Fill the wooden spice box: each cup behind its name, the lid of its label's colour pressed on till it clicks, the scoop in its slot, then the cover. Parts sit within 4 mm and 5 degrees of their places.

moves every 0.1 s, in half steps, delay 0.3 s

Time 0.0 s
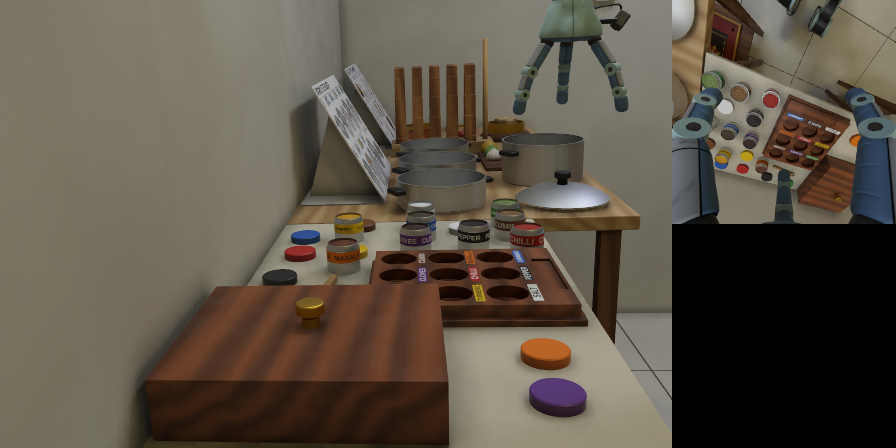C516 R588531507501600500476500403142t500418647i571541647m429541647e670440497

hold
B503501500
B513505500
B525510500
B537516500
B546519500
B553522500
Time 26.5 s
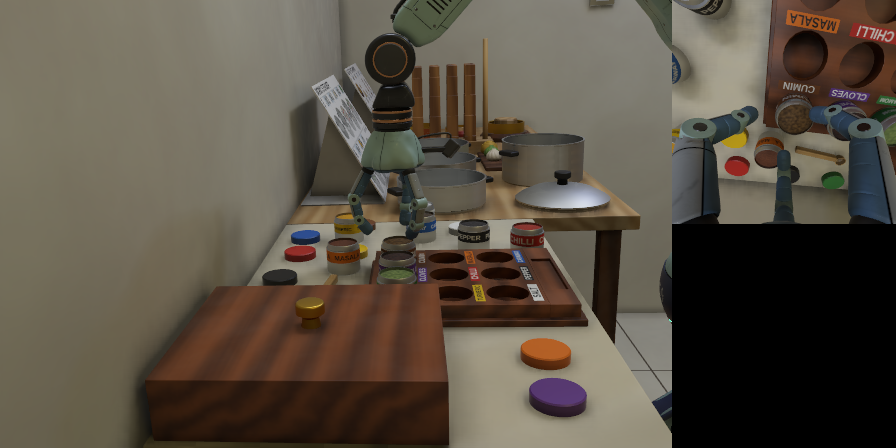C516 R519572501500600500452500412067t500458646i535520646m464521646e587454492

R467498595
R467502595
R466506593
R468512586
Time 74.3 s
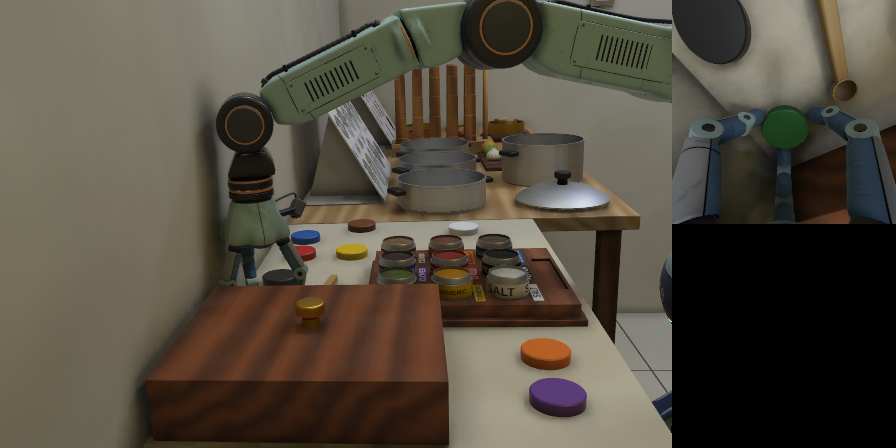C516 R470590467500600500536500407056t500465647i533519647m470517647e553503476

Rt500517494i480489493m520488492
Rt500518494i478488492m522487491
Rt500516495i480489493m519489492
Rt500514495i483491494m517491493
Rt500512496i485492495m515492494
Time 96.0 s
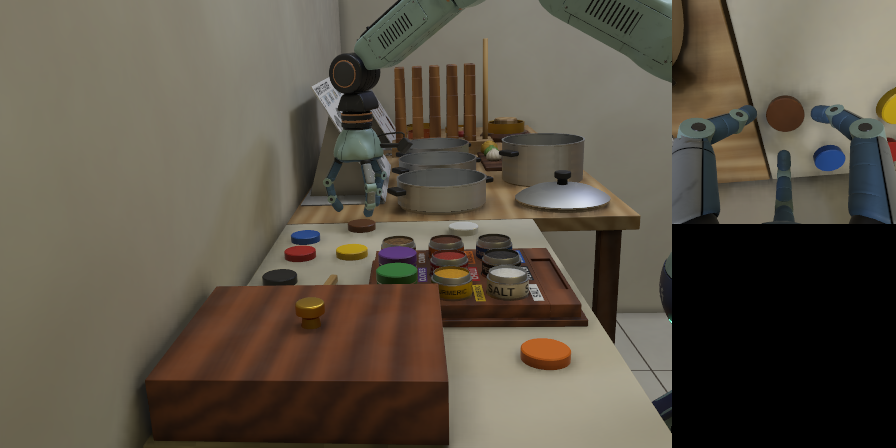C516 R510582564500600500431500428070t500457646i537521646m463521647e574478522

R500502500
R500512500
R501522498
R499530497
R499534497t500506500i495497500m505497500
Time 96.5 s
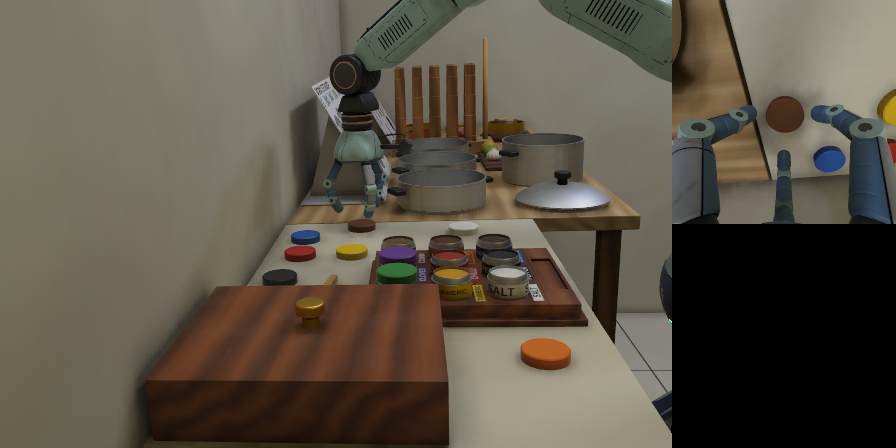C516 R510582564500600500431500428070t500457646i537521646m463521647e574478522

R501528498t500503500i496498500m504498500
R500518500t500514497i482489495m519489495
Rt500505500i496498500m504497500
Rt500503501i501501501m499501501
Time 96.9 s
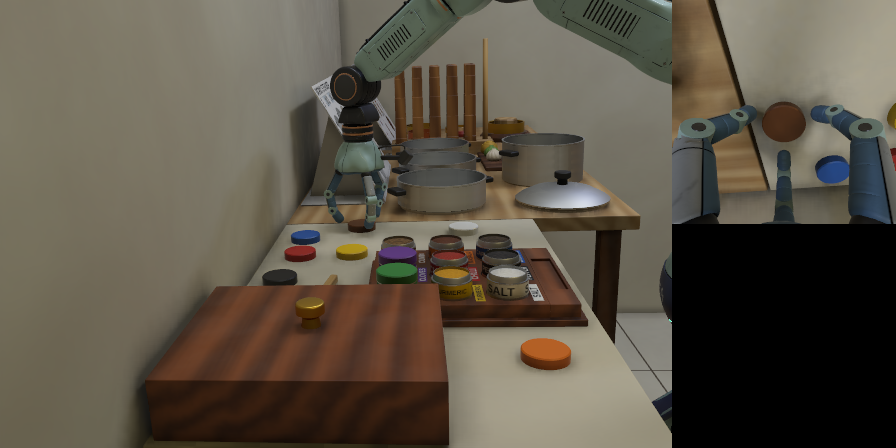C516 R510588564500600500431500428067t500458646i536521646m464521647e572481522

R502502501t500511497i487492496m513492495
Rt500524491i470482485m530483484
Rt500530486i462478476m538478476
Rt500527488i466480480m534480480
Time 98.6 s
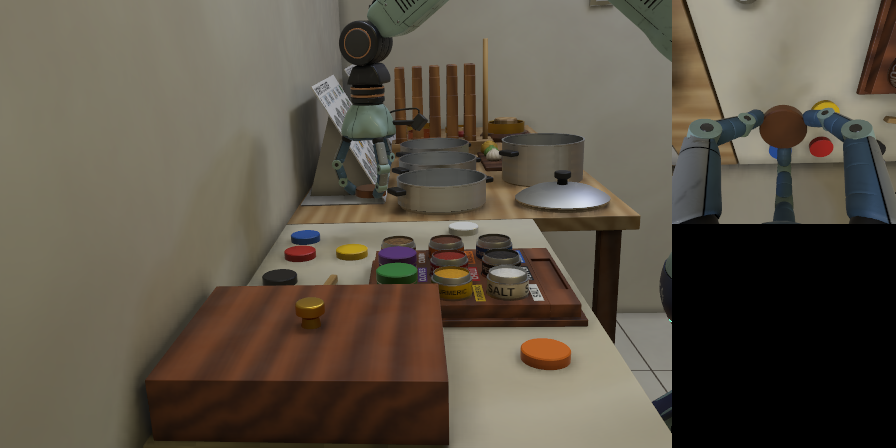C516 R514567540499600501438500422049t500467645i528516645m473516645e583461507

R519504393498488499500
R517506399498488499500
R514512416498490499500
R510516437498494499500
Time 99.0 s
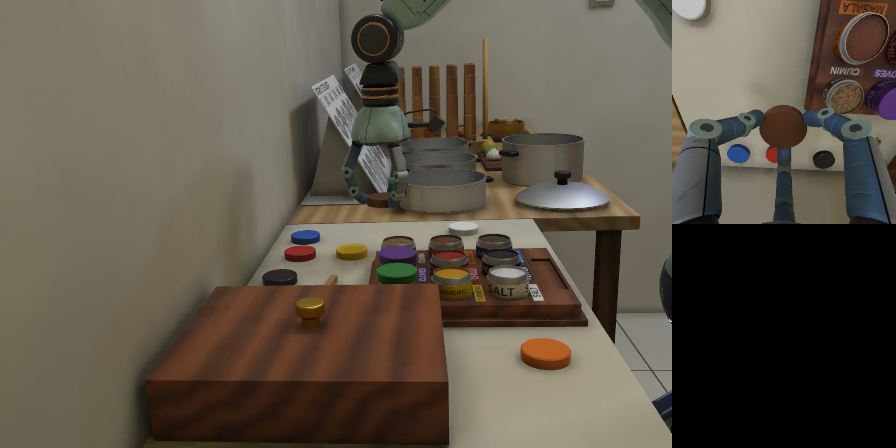C516 R517567515500600501445500416049t500467645i528516645m473516645e587454497

R505516467
R501514491
R500508500
hold
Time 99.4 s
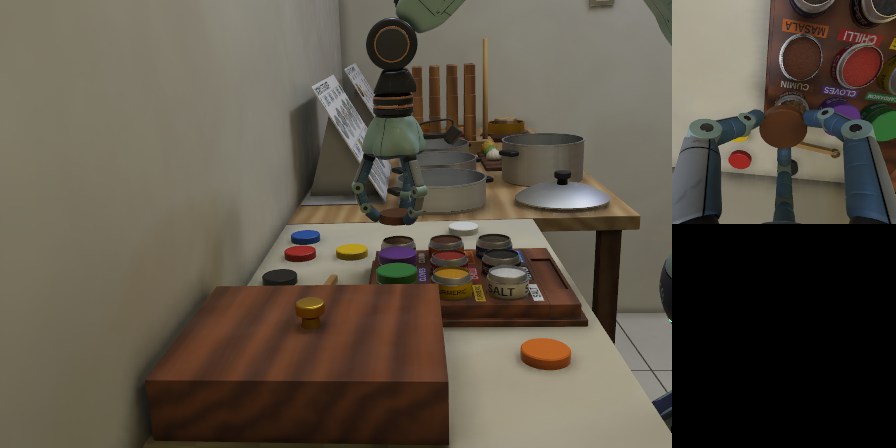C516 R520568498500600501451501413049t500467645i528516645m473516645e589452490

hold
R500512500t500525490i468482482m531483483
R500524500t500531486i462478476m537479477
R498526499t500532485i461478474m538478475
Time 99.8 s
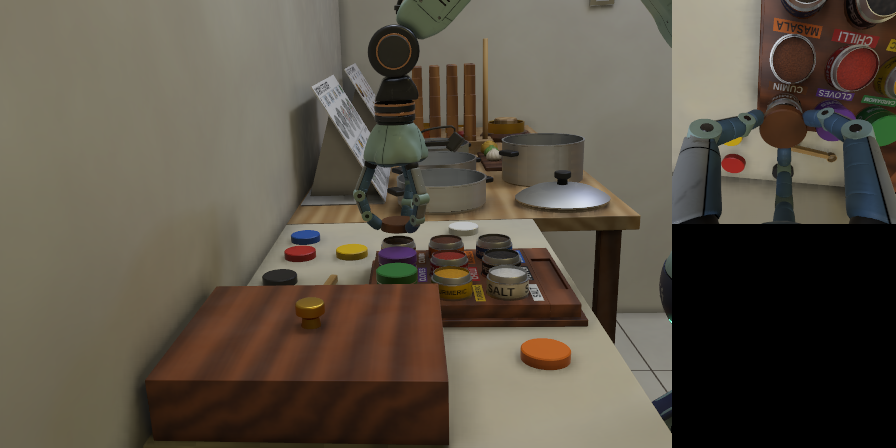C516 R521571496500600500452500413049t500467645i528516645m473516645e588453490

R500524500
R500522500m537478476
R500522500
R500522500
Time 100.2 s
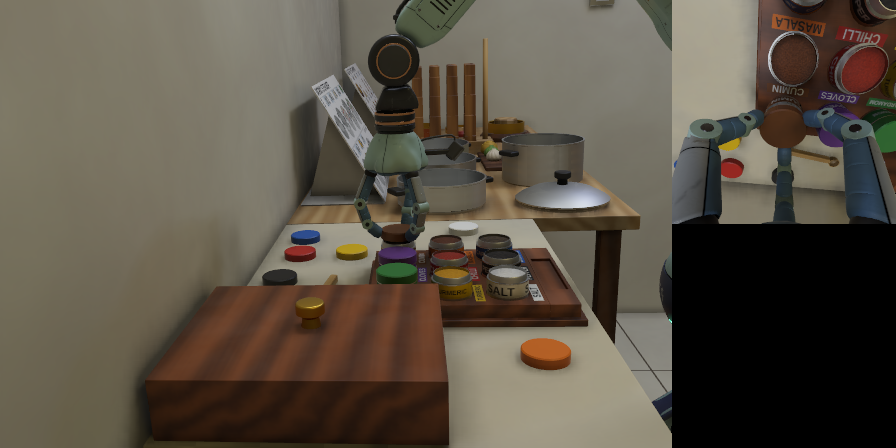C516 R521574496500600500452500413048t500467645i528516645m474516645e586454490

R500528500500498500500
R500526500i462477475m537478475
R501522498
R500510500
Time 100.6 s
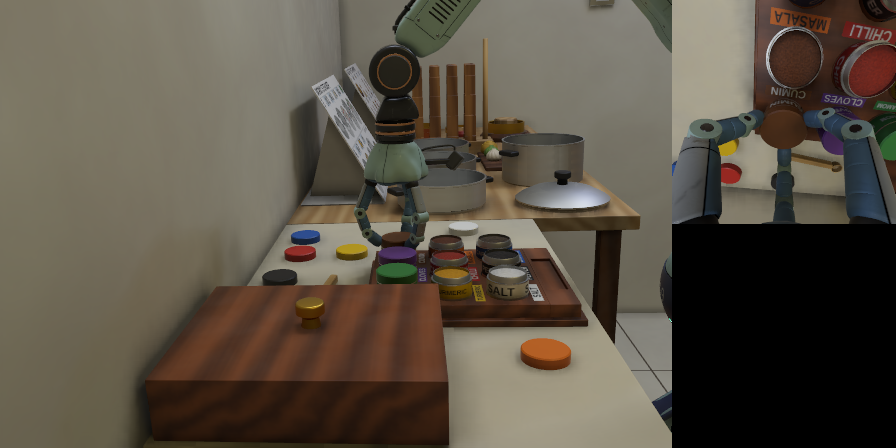C516 R520578496500600500452500412048t500467645i527517645m474516645e584456491

R502496501
R500488500
R500482500
R500482500
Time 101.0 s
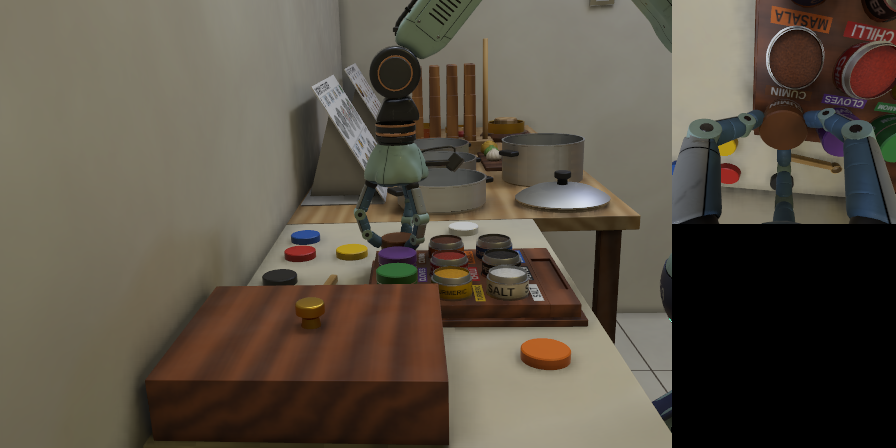C516 R520578495500600500452500412048t500467645i527517645m474515645e584456490

hold
hold
hold
R500508500t500528488i465479479m534479479
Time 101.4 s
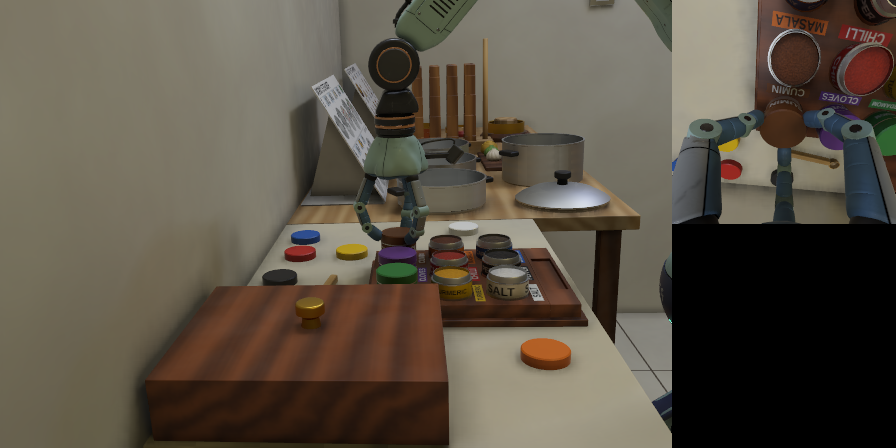C516 R520575495500600500452500412048t500467645i527517645m474516645e586454490

R500516500t500521492i473484487m526484487
R500516500t500507498i490494497m510494497
R500508500t500499500i501500500m500501500
Rt500497500i502501500m498501500
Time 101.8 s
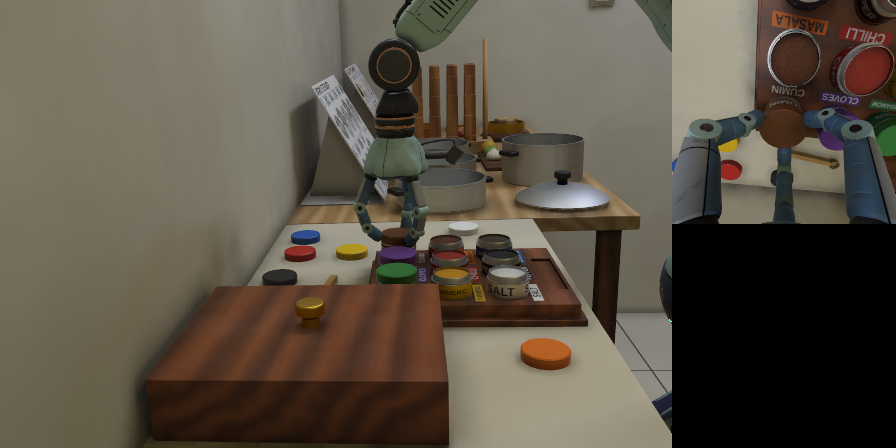C516 R520576495500600500452500412048t500467645i527517645m474516645e586455490

Ri502501500m498501500
hold
hold
hold
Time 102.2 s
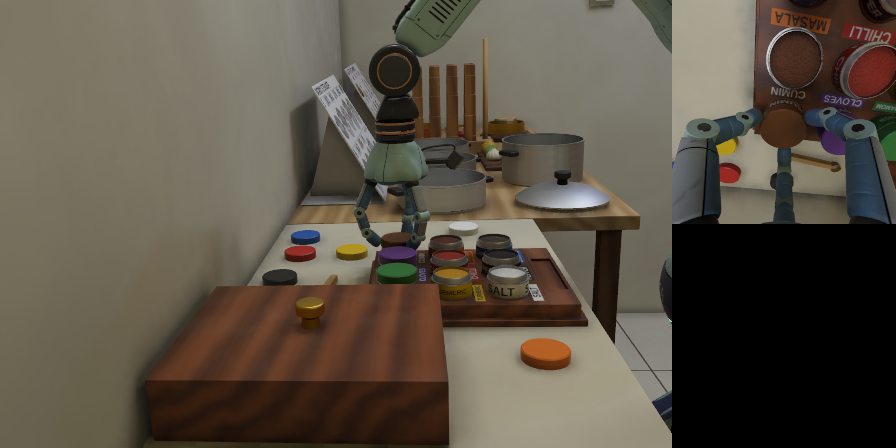C516 R520578495500600500452500412054t500463645i530518646m471517646e585455490

R498486503t500494500i505503500m494504500
R495472508500496500500t500495501m493504501
R483468530500486500500t500496501i505503501m494503501
R468474553500478500500t500498501
R456486572500470500500m498501500
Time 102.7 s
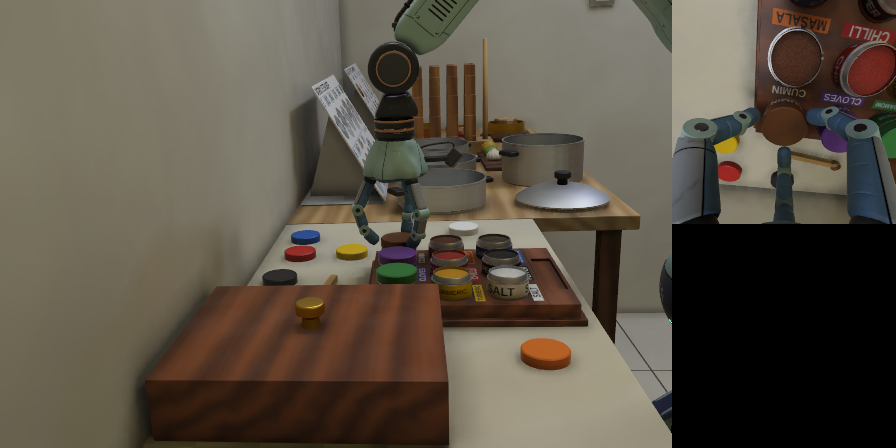C516 R520576496500600500453500412061t500460645i533519646m468519646e585455490

R450498582500464500500i501500500
R449512583502462501500
R452526578502466501500
R465540558502476501500
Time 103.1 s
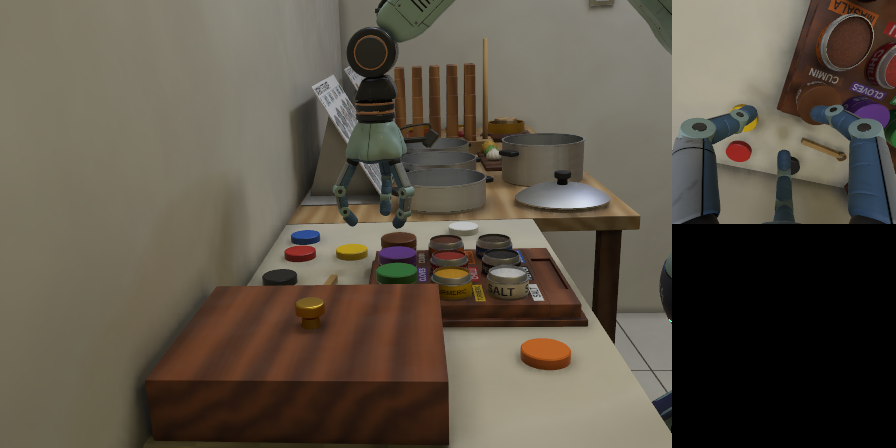C516 R513571508500600500470500405069t500457647i536522647m464521647e584457494

R481550533502486501500
R491538513502492501500
R498520503
R500508500
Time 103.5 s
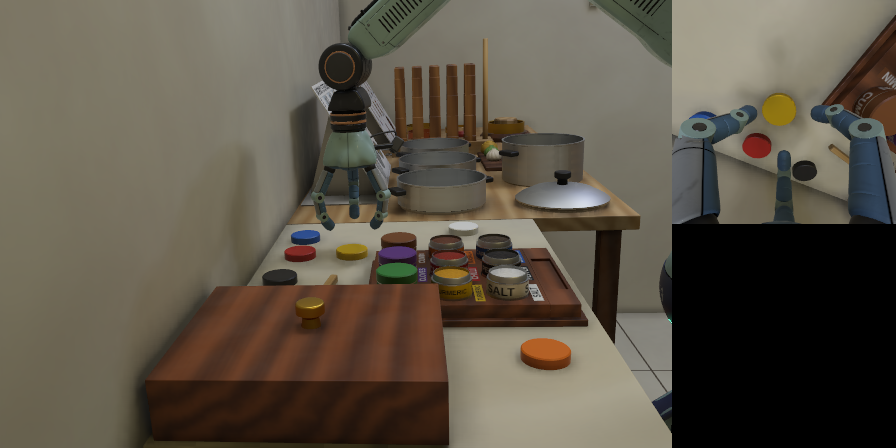C516 R504578523500600499492499400070t500457647i537521647m463522647e575466502

hold
hold
hold
R500510500
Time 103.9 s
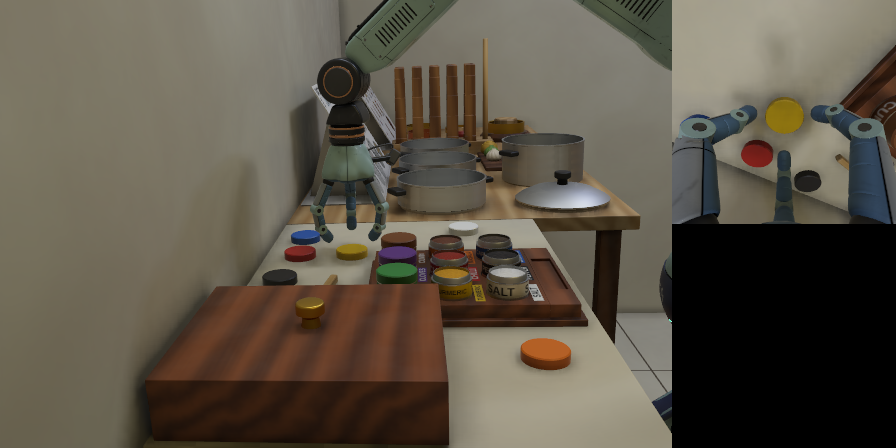C516 R503582524500600500494500400070t500457647i537521647m463522647e572470503

R498524499
R498534499
R498534499t500506500i495497500m505497500
R500526500t500504499i495497499m504497499
R501518498t500515496i481489494m519489494
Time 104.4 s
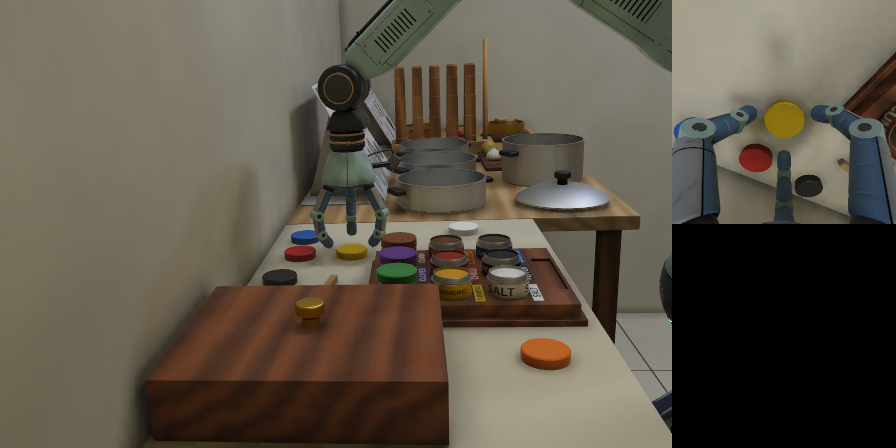C516 R503584524500600500494500400070t500457647i537521647m463522647e571471503

R500510500t500505500i496498500m504498500
R500504500t500499502i502501502m498501502
Rt500511498i486492496m514492496
Rt500524490i470482485m531482484
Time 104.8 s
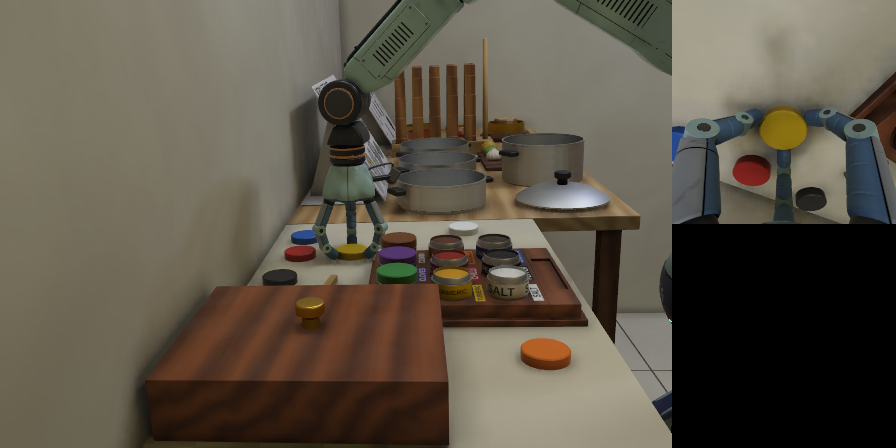C516 R503590523500600500494500400054t500464645i530517645m470517645e569474504

Rt500532485i462478476m538478476
Rt500528487i466480480m534481480
R500500500t500525489i469481483m531482483
R501486498t500523490i470482484m529483484
R502464494t500522491i471482485m529483485
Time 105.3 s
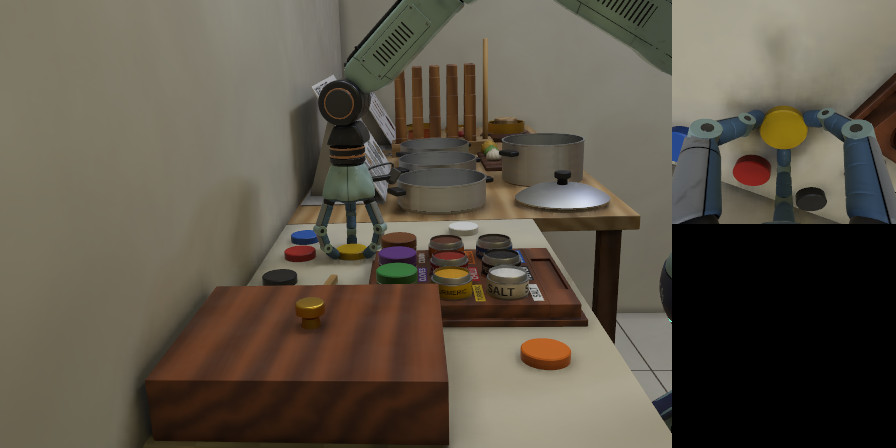C516 R503590524500600500494500400048t500467645i528516645m473516645e569474504

R508438484500494500500m528484485
R516426468500486500500
R526426445500478500500
R534436429500470500500
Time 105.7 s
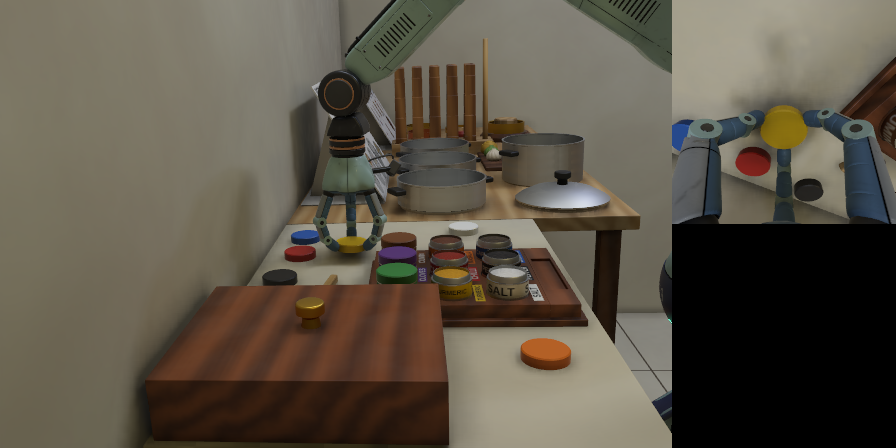C516 R503585523500600500494500400048t500467645i528516645m473516645e571472503

R539454418498466499500t500522492i472483486m527484486
R542468413499464497500
R541482410501462498500
R542490408498462499500t500521492
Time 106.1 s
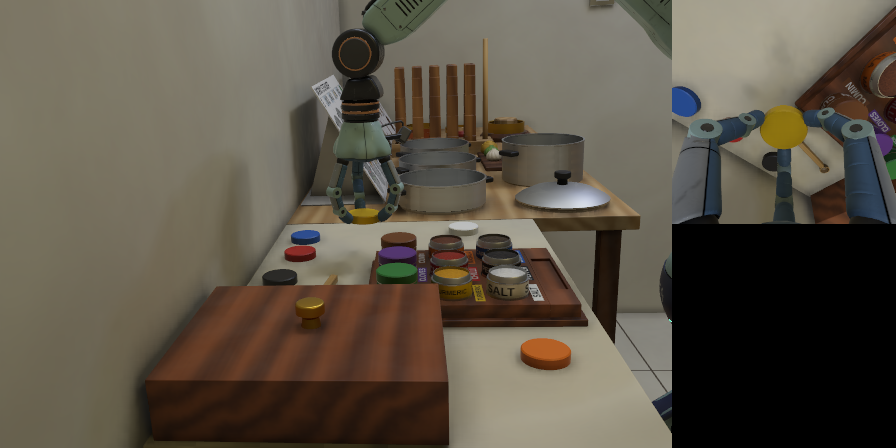C516 R509570510499600500513501401048t500467645i528516645m473516645e580460497

R543496411498464499500i472484486
R543500411498462499500i473484486m526485487
R541502410498462499500
R541502410498464499500
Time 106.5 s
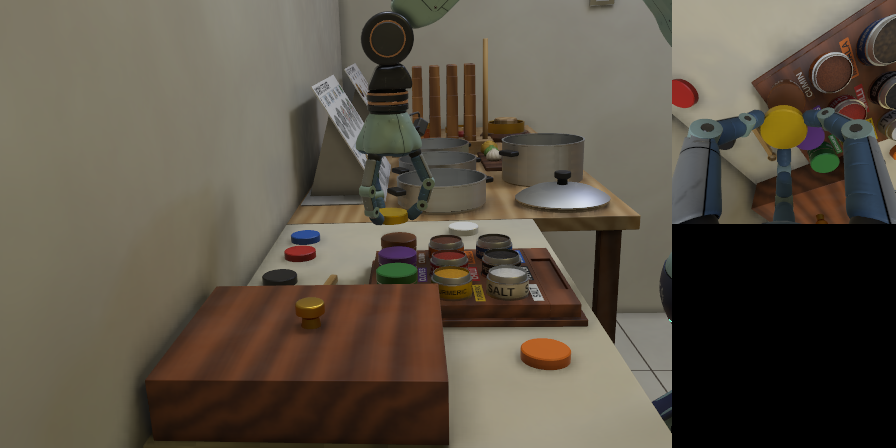C516 R518566493499600500537501407048t500467645i528516645m473516645e589452489

R540504412500464500500
R539506418500466500500
R533512431498472499500
R523516450498480499500
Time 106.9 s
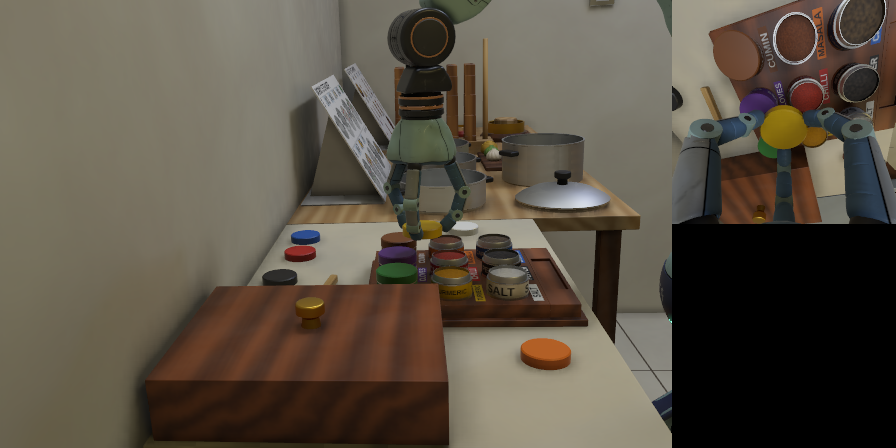C516 R528567470499600500564501423049t500467645i528516645m473516645e594448483

R512516474498488499500
R504512493
R500506500
hold
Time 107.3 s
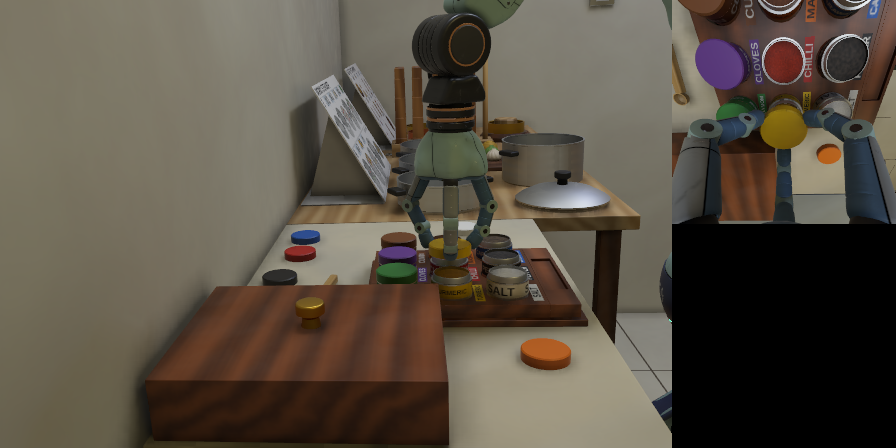C516 R534569458499600501577501436049t500467645i528516645m473516645e596448478

hold
hold
R500512500t500529487i464479478m535480478
R500524500t500531486i462478476m537479476
R500526500t500531485i462478475
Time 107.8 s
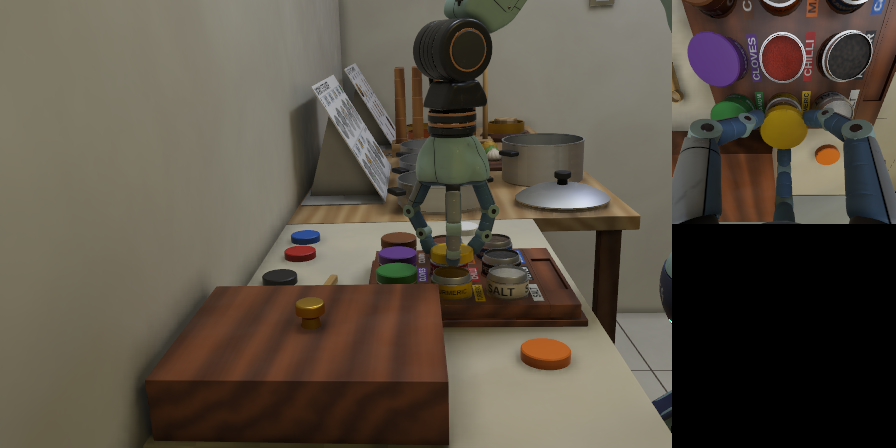C516 R534571457500600500578500438049t500467645i528516645m473516645e595448478

R499524502
R500522500
R500522500
R500522500
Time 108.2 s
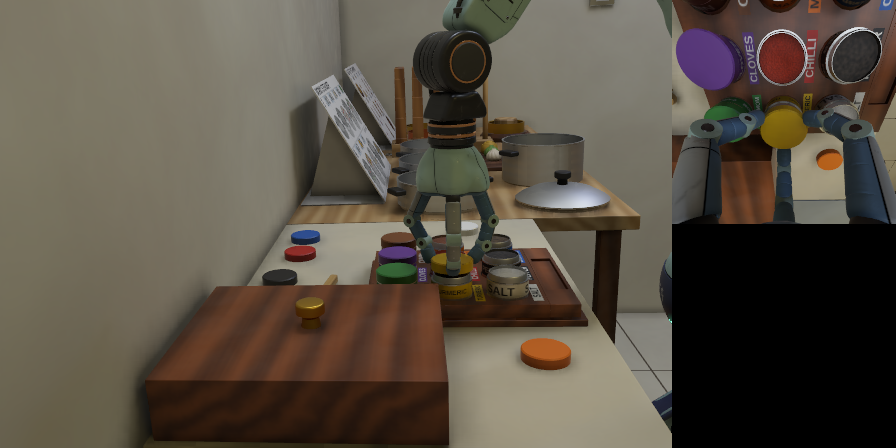C516 R534574457500600500578500438048t500467645i528516645m473516645e593450477

R500528500
hold
R500520500
R500508500
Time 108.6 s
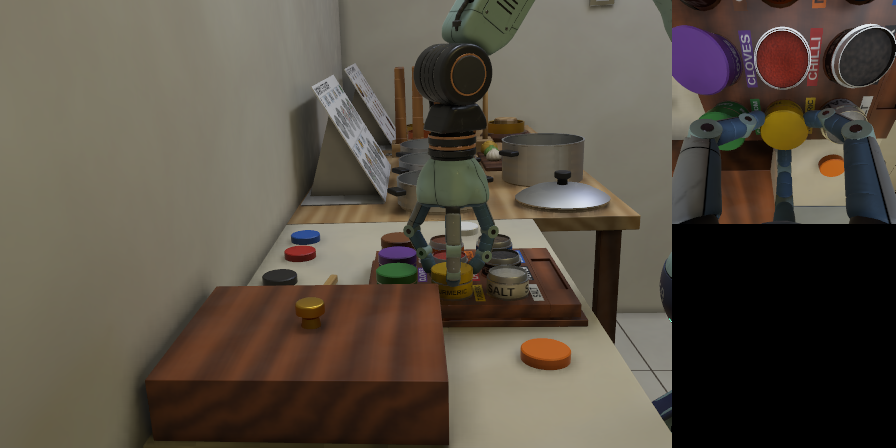C516 R534578457499600500578500438048t500468645i527517645m473516645e590451477

R500496500
R500486500
R500480500
R500484500
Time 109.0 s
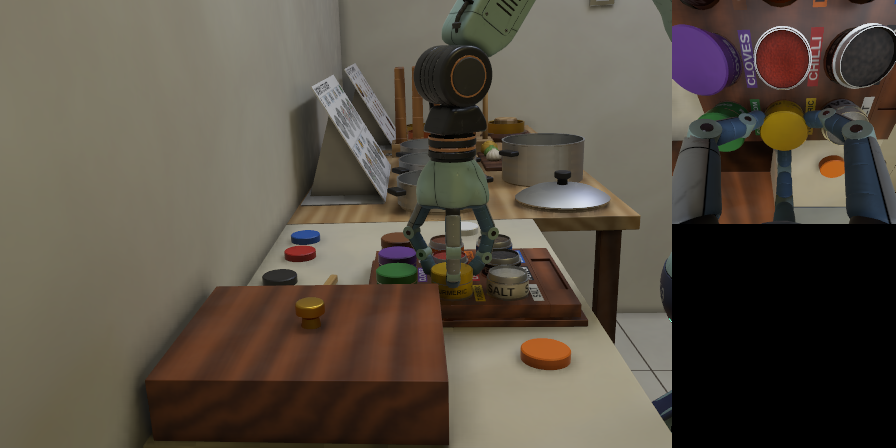C516 R534578457499600500578500438048t500468645i527517645m473516645e590451477

R500492500
hold
hold
hold
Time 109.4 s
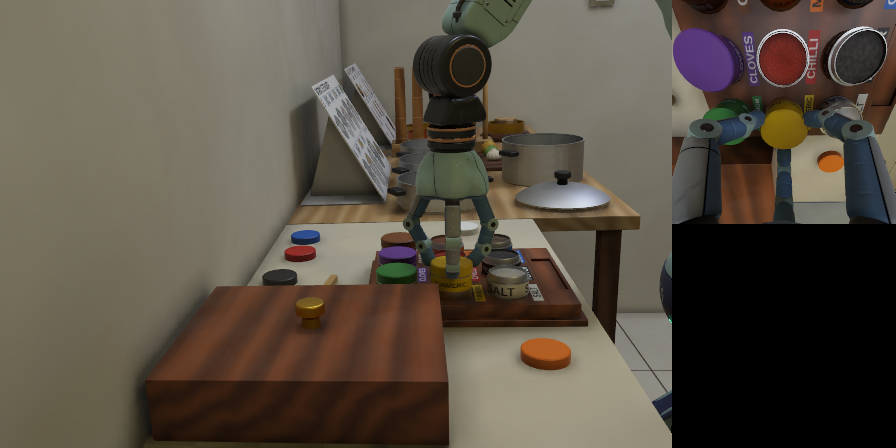C516 R534575457500600500578500438048t500468645i527517645m473516645e592450477

R500510500t500528488i465479479m535480479
R500518500t500521492i473484487m527485487
R500514500t500507498i490494497m510494497
R500506500t500499500i501500500m499500500
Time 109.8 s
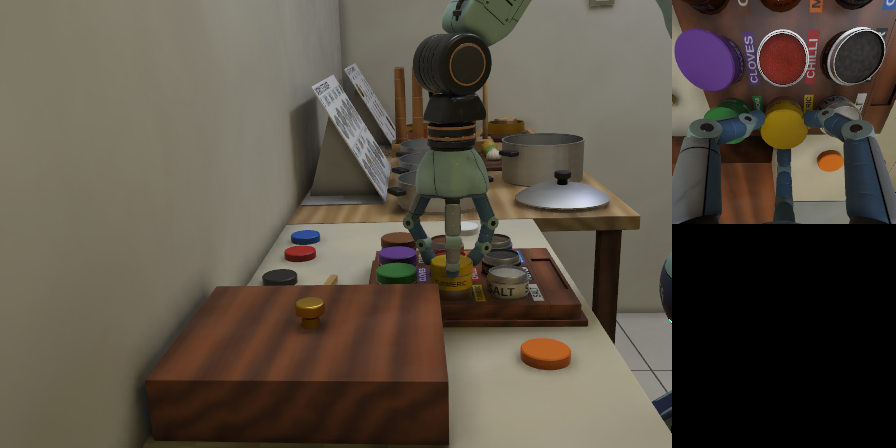C516 R534575457500600500578500438048t500468645i527517645m473516645e593450477

Rt500497500i502501500m498501500
R500502500
hold
hold
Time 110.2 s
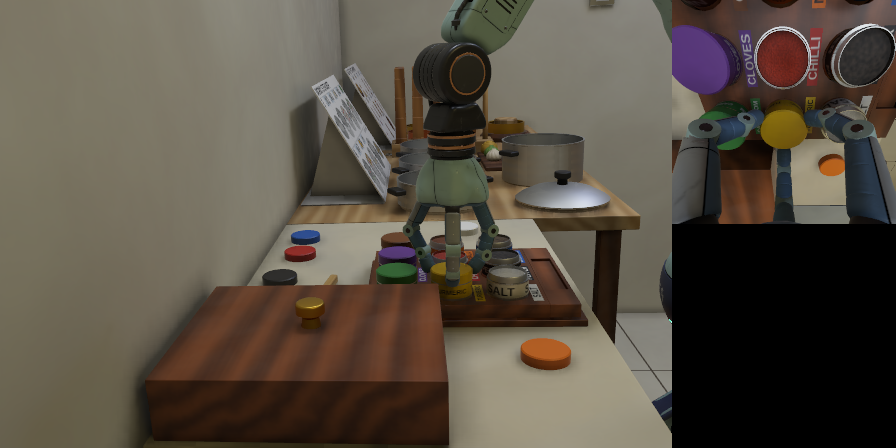C516 R534577457500600500578500438051t500466645i529517646m472516646e591451477

hold
R498486503500502500500t500495500i505503500m493504500
R493474510500504500500t500493501i506503501m491505501
R480466527500508500500t500495501i506503501m493504501
R465466547501514498500m498501501
R450474563500522500500t500499501
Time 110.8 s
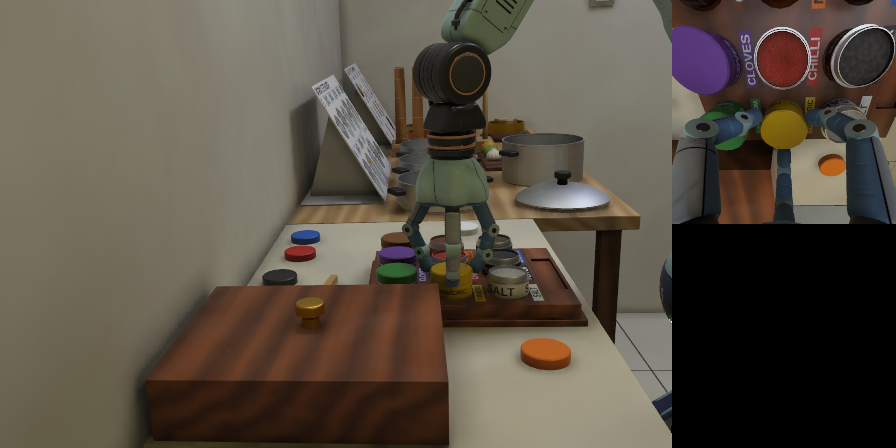C516 R534577457500600500578500437057t500463645i531519646m469518646e591450477

R441486574500526500500
R437496579500526500500
R436500580502526501500
R439500580502526501500
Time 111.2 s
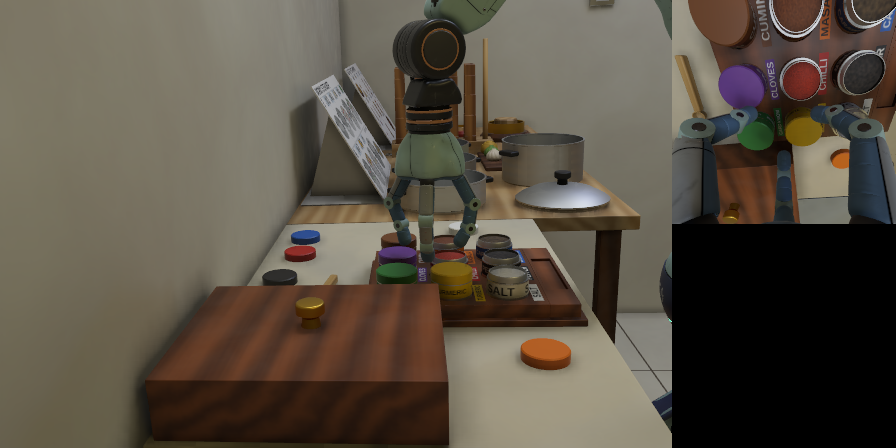C516 R527570466500600500571500429069t500458646i537521647m463522647e592450481

R438500581502526501500
R435502582502526501500
R436504580500526500500
R437504579500526500500
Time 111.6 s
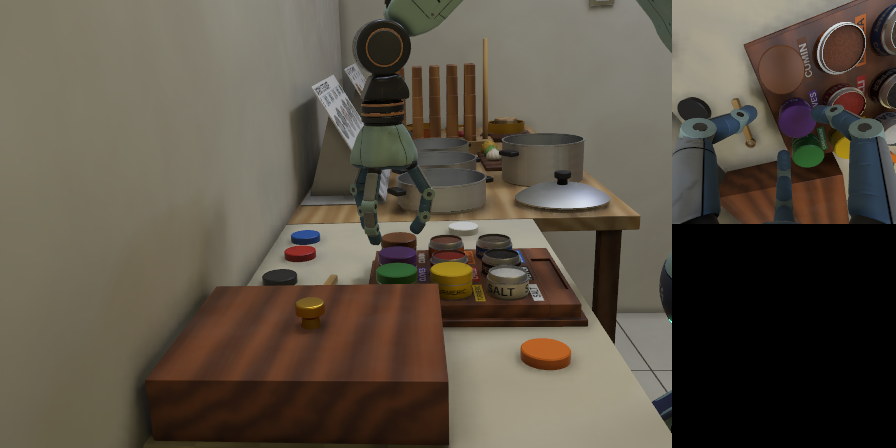C516 R513569484500600500555500417069t500457647i537522647m463521647e584455486

R437506579502526501500
R437510579502526501500
R438516577502526501500
R441526576502524501500
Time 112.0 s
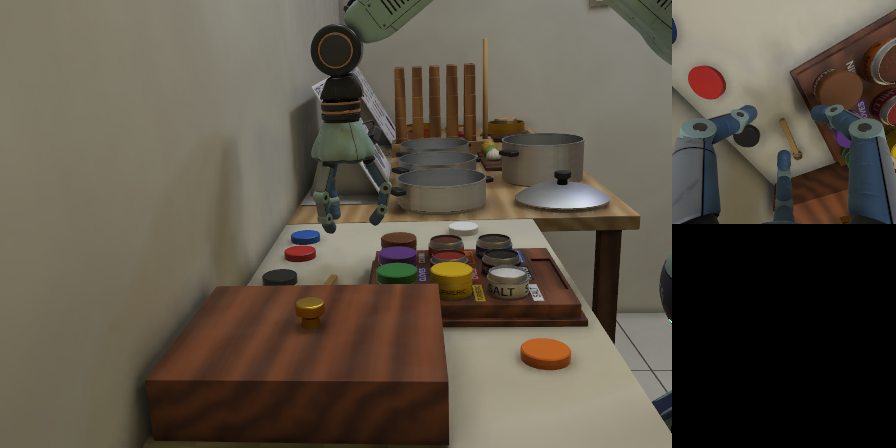C516 R500570501501600499538499407069t500457647i537522647m463521647e575464493

R447534568501522503500
R462540547501516503500
R478542526502508501500
R491532511502504501500
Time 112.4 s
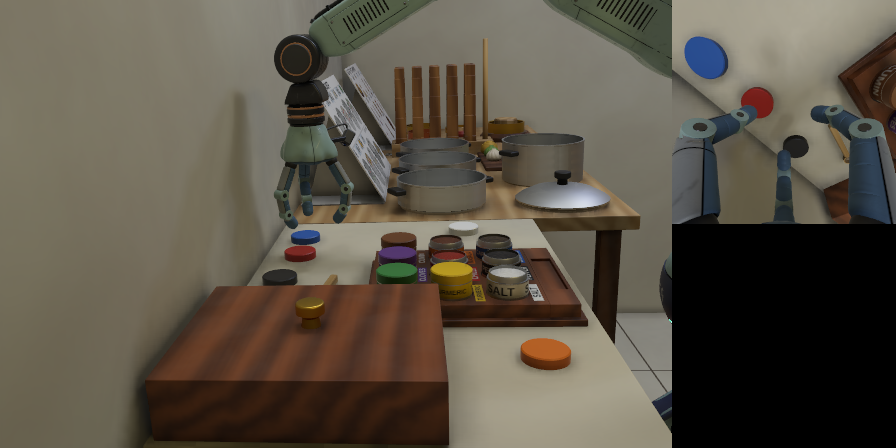C516 R486573519501600500519500402069t500457647i537522647m463521647e565479500

R496518502
hold
R501502498
hold
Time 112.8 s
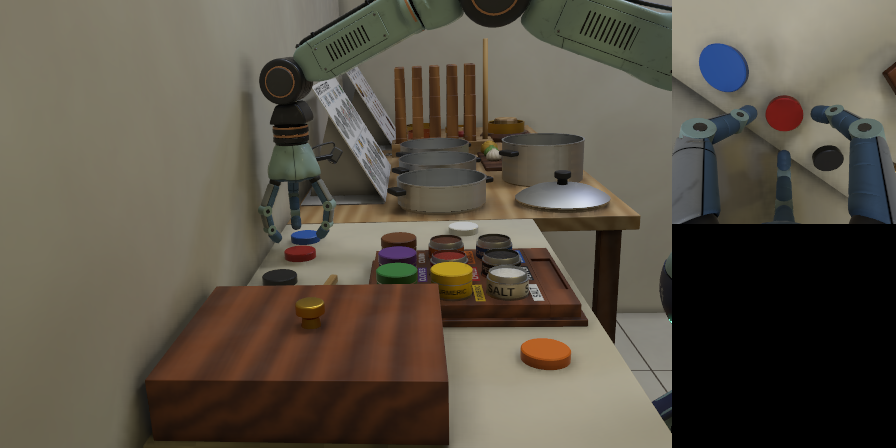C516 R481581526501600500511500401069t500457647i537522647m463521647e560490504

hold
R500510500
R501522498
R501532498
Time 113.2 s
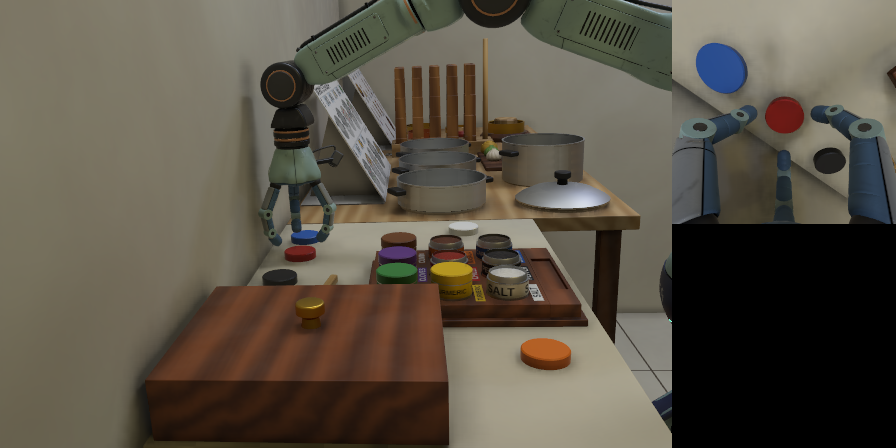C516 R481582526500600500511500401069t500457647i537522647m463521647e560489504

R503534499t500506500i495497500m505497500
R503528499t500504499i496497499m505497499
R500518500t500516496i481489494m519489494
Rt500505500i496498500m505497500
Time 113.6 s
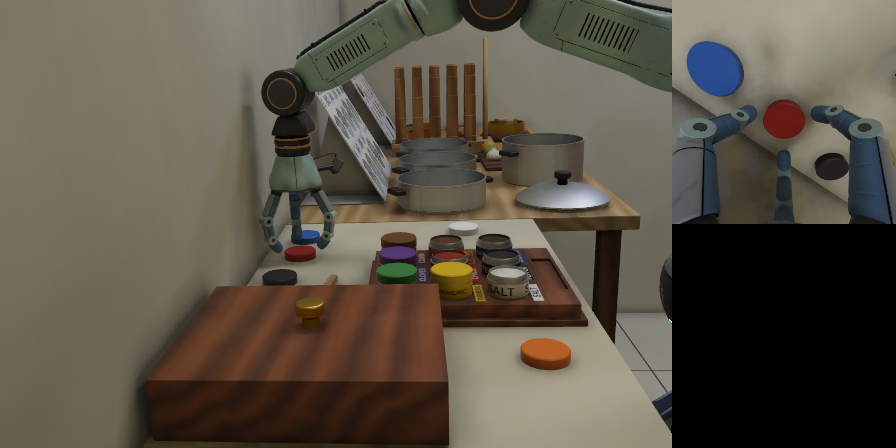C516 R481585525500600500511500401069t500457647i537522647m463521647e559491504

R500504500t500499501i501500501m500500501
Rt500512496i484491495m516491494
Rt500526489i469482484m531482483
R500504500t500532486i463479478m537479477
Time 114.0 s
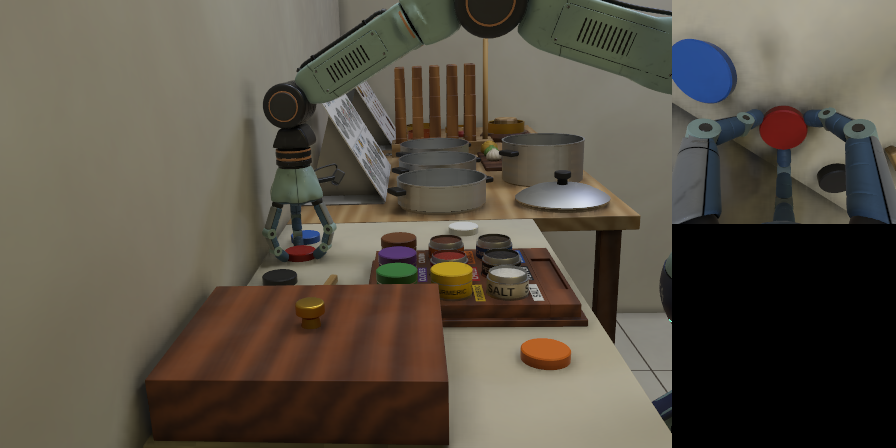C516 R481590525500600500511500401051t500466645i529517645m472516645e558493504

Rt500529488i466480480m534480480
R500500500t500526489i468480482m531482482
R501486498t500525490i470481484m530483484
R505464496t500524490i471482484m529483484
R514440490t500524491i471482485m529483485
R524428477t500523491m528484485
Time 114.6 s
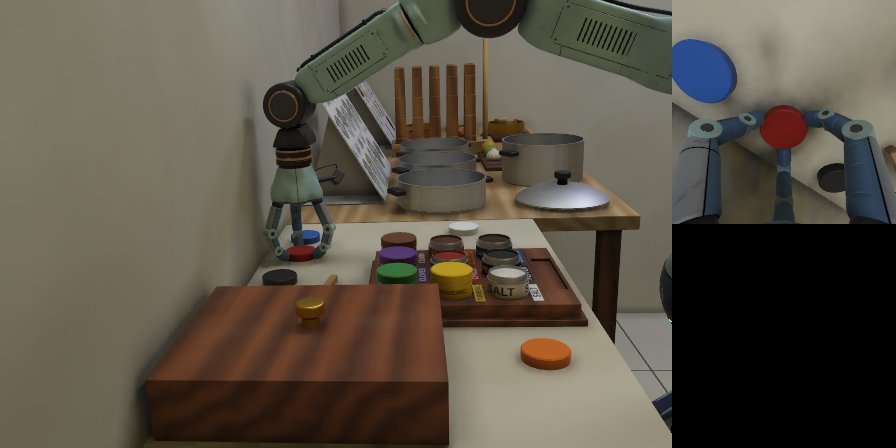C516 R481590525500600500511500401048t500467645i528517645m473515645e559493504

R541428462i471483485
R557436449
R567452441498500499500
R573466435
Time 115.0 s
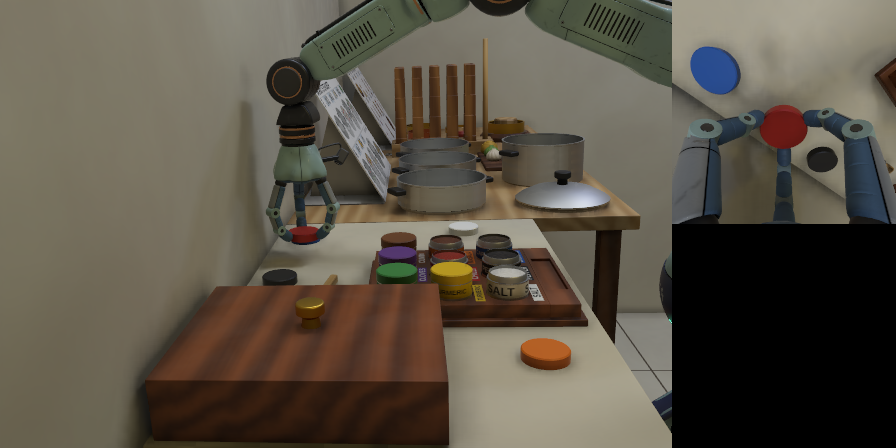C516 R484579523500600500511501401048t500467645i528516645m473516645e563483503

R575480432
R576488430i472483485m527484486
R579494430
R579498430
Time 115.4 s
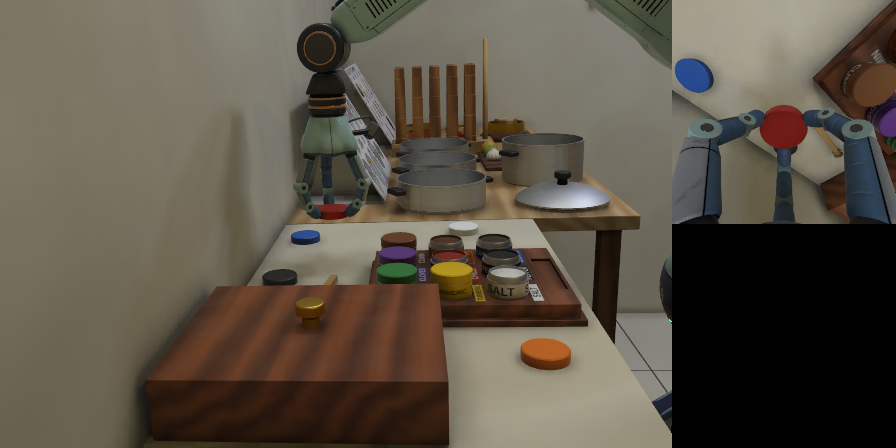C516 R498568510499600500511500401048t500467645i528516645m473516645e575465496

R579502430
R579504430
R575504432
R571506434
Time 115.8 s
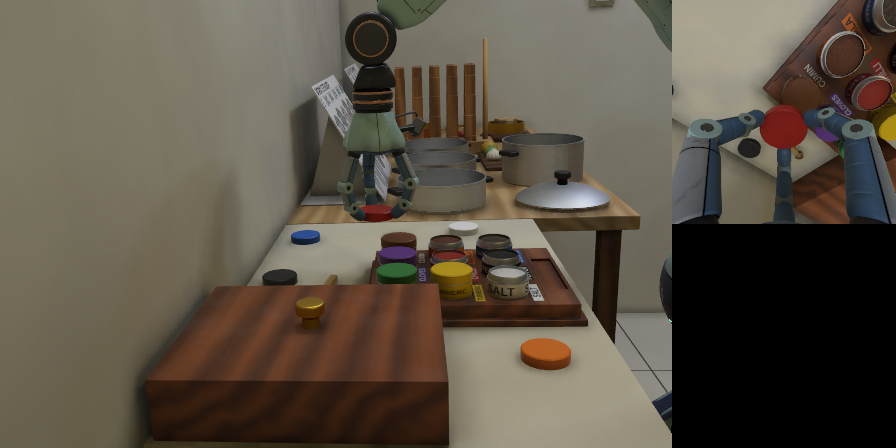C516 R515566495499600500511500401048t500467645i528516645m473516645e587454490

R557512449
R539516466
R519514481
R506512494
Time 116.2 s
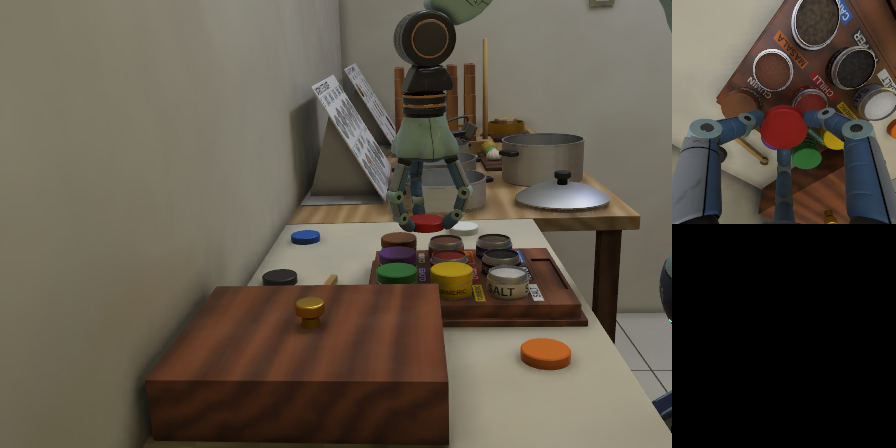C516 R531567480499600500511501401048t500467645i528516645m473516645e597447485

hold
hold
hold
R501512498t500527489i468479481m532482482
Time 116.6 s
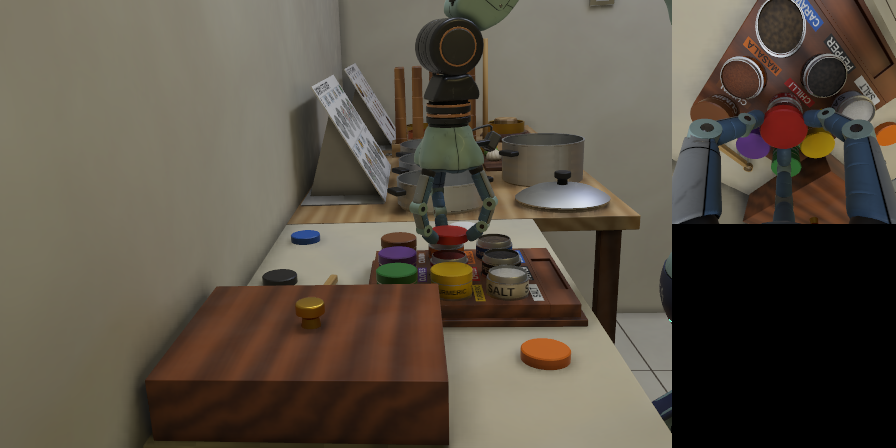C516 R536570475500600500511500401048t500467645i528516645m473516645e598446484

R502524497t500531486i463477476m536479477
R501528498t500531485i463477475m537479476
R498524499i462477475
R500522500
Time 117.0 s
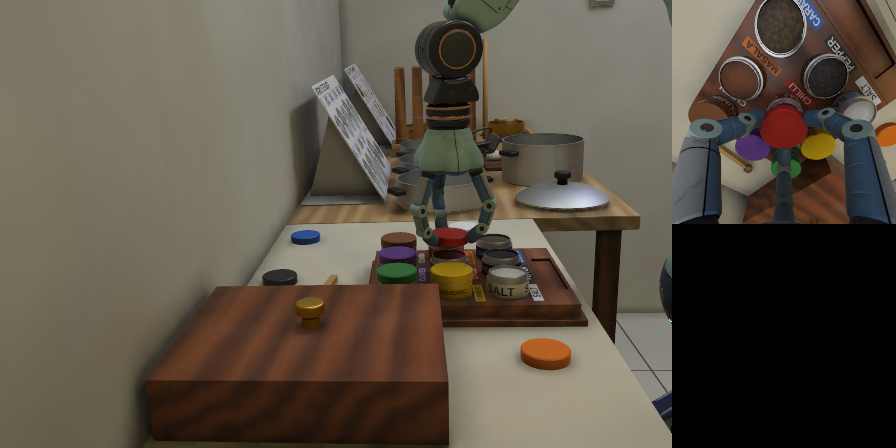C516 R537571475500600500511500401048t500467645i528516645m473516645e598446484

R501522498
R500524500
R500526500
R503524499i462478476m537478476
